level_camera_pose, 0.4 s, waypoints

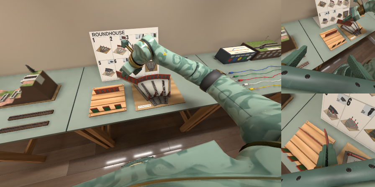R -88 335 396, -52 80 30, 50 0 87, 3. L -404 152 95, 39 64 66, 86 1 -51, 110. Base. Camera 476, 0 79 61, 100 0 0
R478584349448580530550500587003 L399538274539564566586501449110 B500500500

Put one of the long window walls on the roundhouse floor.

R499587347466580550583500556000
